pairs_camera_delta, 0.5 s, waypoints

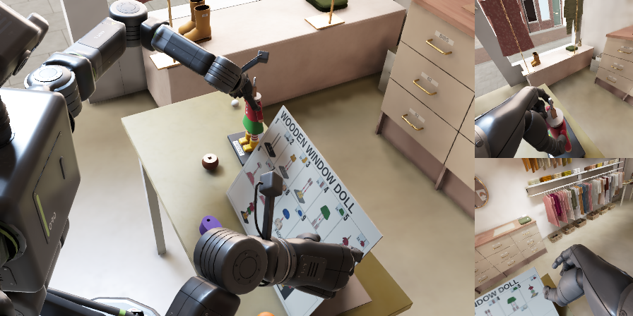R 148 136 734, 29 -2 96, 92 28 -27, 24, tips 15 20 124, 15 74 125, 6 43 74, -10 40 66, -21 39 60. L 47 -165 1312, 46 56 69, 21 68 -70, 45, tips 14 -7 120, 15 -89 122, 6 -44 73, -10 -42 64, -21 -39 59. Base. Camera 982, 1 -72 -70

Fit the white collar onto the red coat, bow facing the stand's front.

R: position x=+0 y=+0 z=+0 grip=+1 thumb thumb_x=+0 thumb_y=+0 thumb_z=+0 index index_x=+0 index_y=+0 index_z=+0 middle middle_x=+0 middle_y=+0 middle_z=+0 little little_x=+0 little_y=+0 little_z=+0 | L: position x=-6 y=-7 z=-8 rotation rx=+0.0 ry=+0.2 rz=+0.4 grip=-1 thumb thumb_x=-2 thumb_y=+1 thumb_z=+0 index index_x=+0 index_y=+2 index_z=-1 middle middle_x=+0 middle_y=+0 middle_z=+0 ring ring_x=+0 ring_y=+1 ring_z=+2 little little_x=+0 little_y=+0 little_z=+0 | base forward=+0 left=+0 turn_left=+0.0
